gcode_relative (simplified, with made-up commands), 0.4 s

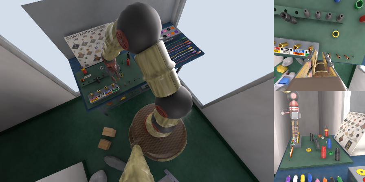R 503 97 979, -2 0 -100, 17 -99 -1, 23. Camera 30 165 1736, 36 -20 -91, -48 -88 0

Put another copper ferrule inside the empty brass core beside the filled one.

G91 G1 X-12.0 Y-72.5 Z-11.7 A0.1 B-0.7 C-14.0 S23.0
